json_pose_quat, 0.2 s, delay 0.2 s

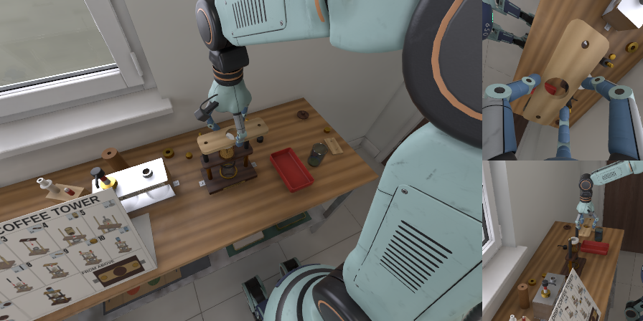R 400 52 319, 0 -1 -100, 100 1 0, 68, tips 0 -47 147, 33 23 146, -33 23 146. Base. Camera 41 181 713, 53 -23 -81, -40 -92 0
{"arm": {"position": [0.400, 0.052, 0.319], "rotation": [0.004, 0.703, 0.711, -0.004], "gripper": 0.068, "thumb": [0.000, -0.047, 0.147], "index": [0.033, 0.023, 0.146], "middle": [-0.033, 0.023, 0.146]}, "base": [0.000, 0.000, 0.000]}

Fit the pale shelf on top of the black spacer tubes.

{"arm": {"position": [0.451, 0.051, 0.310], "rotation": [0.000, 0.703, 0.711, -0.005], "gripper": 0.053, "thumb": [0.000, -0.035, 0.145], "index": [0.028, 0.016, 0.145], "middle": [-0.028, 0.015, 0.145]}}
